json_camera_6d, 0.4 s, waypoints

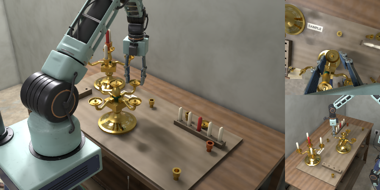R -32 -70 1322, -3 87 49, 97 14 -19, 52. Base. Camera 1613, 1 -86 -51
{"arm": {"position": [-0.032, -0.070, 1.322], "rotation": [0.239, -0.471, 0.849, 0.970, 0.145, -0.193], "gripper": 0.052}, "base": [0.000, 0.000, 0.000]}

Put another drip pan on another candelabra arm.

{"arm": {"position": [-0.032, -0.069, 1.322], "rotation": [0.239, -0.471, 0.849, 0.970, 0.144, -0.193], "gripper": 0.065}, "base": [0.000, 0.000, 0.000]}
